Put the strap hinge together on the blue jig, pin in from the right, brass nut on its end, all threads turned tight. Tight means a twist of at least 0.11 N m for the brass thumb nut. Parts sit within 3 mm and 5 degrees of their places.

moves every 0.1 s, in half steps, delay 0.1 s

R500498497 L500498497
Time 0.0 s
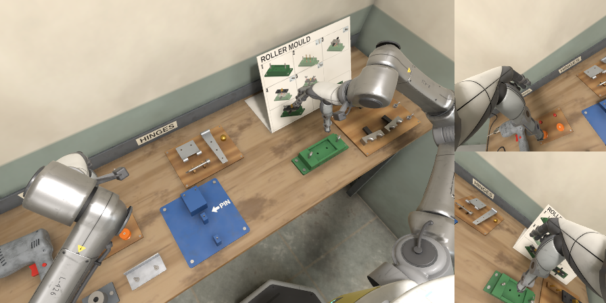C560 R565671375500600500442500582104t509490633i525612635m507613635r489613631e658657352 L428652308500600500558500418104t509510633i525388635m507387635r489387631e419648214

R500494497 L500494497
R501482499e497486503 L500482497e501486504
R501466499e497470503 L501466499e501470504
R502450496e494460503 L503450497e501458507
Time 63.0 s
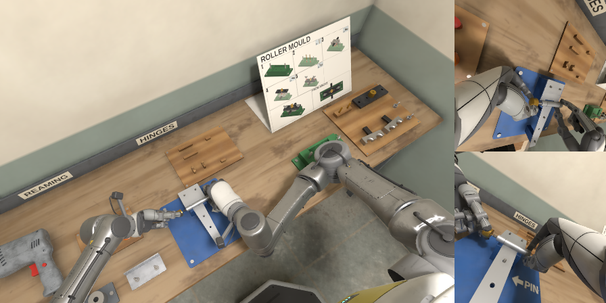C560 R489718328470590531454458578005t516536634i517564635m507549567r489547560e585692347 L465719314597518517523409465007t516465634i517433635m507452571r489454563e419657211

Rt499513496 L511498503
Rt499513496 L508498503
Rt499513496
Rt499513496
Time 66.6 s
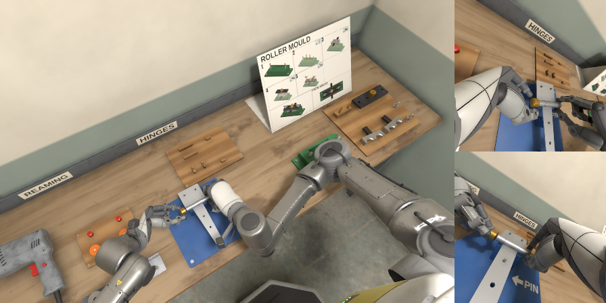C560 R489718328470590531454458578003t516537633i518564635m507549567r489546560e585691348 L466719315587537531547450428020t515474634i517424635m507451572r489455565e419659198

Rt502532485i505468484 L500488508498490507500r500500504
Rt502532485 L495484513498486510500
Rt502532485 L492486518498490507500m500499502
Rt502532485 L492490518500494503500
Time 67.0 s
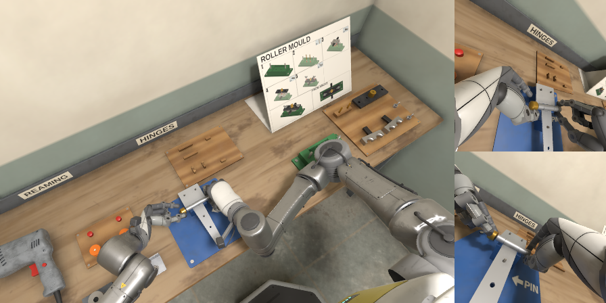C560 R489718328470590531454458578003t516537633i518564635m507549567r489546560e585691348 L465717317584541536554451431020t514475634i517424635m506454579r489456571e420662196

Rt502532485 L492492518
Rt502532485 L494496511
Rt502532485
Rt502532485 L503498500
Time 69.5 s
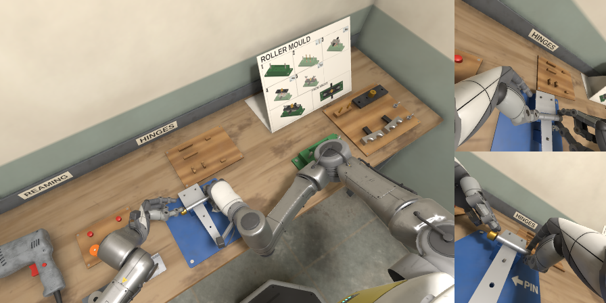C560 R489718328470590531454458578003t516537633i518564635m507549567r489546560e585692348 L463718321582542538556452432021t514476634i517424635m507453580r489456571e420664198

Rt503531486 L510518488
Rt503531486 L507522493t501496500
Rt503532486 L503522497
Rt503532485 L503518497t501493500
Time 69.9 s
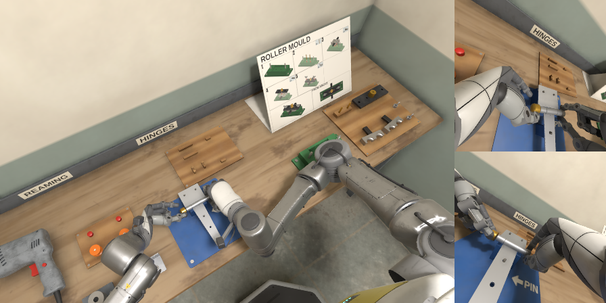C560 R489718328470590531454458578003t516537633i518564635m507549567r489546560e585692348 L465721318582542538556452433025t514480634i517424635m507453580r489456571e421667196

Rt503532485 L509516489t502491499
Rt503532485 L510496485t502491499
Rt503532486 L510464488t501493499
Rt503532486 L500452506t500499500
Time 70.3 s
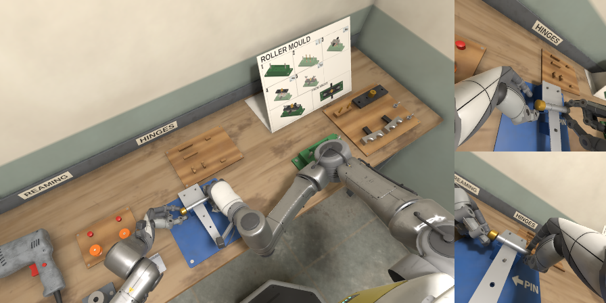C560 R489718328470590531454458578003t516537633i518564635m507549567r489546560e585692348 L466723316582542538556452433019t515473634i517424635m507453580r489456571e421669195

Rt503532485 L486464529t500501500
Rt503532485 L482486533t500503500e493476537
Rt503532485 L492506518e498492524
Rt503532486 L503514497t500502500
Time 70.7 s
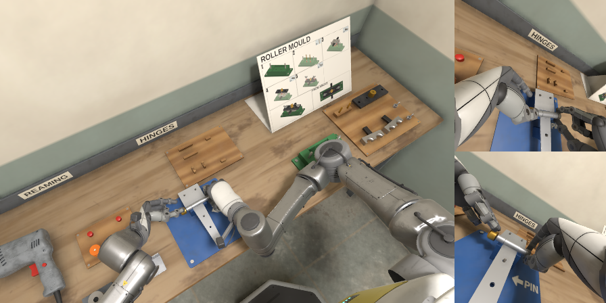C560 R489718328470590531454458578003t516537633i518564635m507549567r489546560e585691348 L464716320582542538556452433018t515473634i517424635m507453580r489456571e420664198

Rt503532486 L510512485
Rt503532485 L512514483
Rt503531485 L510520485
Rt503531485 L506522492
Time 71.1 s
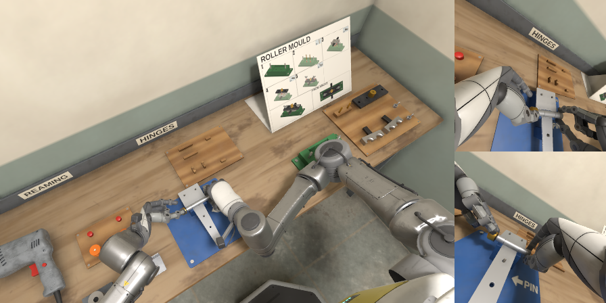C560 R489718328469590531454458578003t516537633i518564635m507549567r489546560e585691348 L464718319582542538556452433023t514477634i517424635m507453580r489456571e420665197

Rt503532486 L503522500t501495500
Rt503532486 L504520499t501493500
Rt503532486 L509516489t502491500
Rt503532486 L510496485t502491499
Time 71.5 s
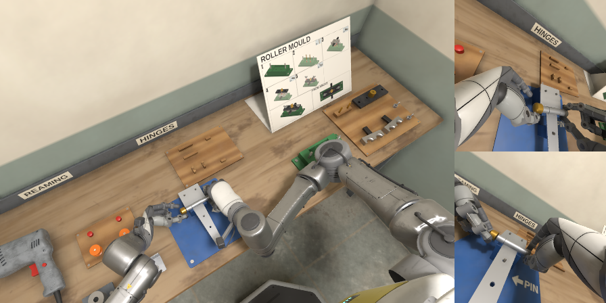C560 R489718328470590531454458578003t516537633i518564635m507549567r489546560e585691348 L465723318582542538556452433026t514480635i517424635m507453580r489456571e421668197

Rt503532486 L510464488t501493499
Rt503532486 L501452504t500499499
Rt503532486 L486464526
Rt503532486 L482486533t500503500
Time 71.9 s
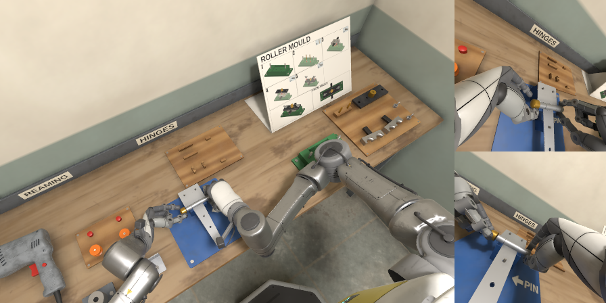C560 R489718328470590531454458578003t516537633i518564635m507549567r489546560e585691348 L466718316582542538556452433017t515471634i517424635m507453580r489456571e421666195

Rt503532486 L492506518
Rt503532486 L503514497t500502501
Rt503532486 L510512485
Rt503532485 L512514483
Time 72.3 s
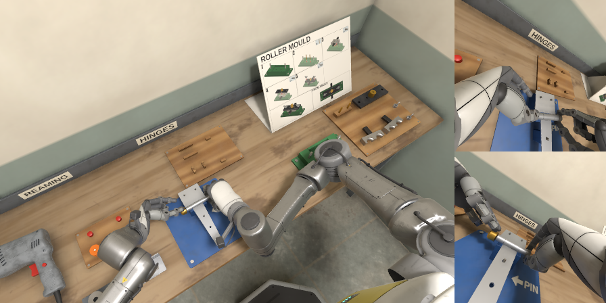C560 R489718328470590531454458578003t516537633i518564635m507549567r489546560e585691348 L463717320583542538556452432021t514475634i517424635m507453580r489456571e420664198

Rt503532485 L510520488t500499500
Rt503532486 L507524493
Rt503532486 L503522497t501495499
Rt503532486 L503520497t501493499
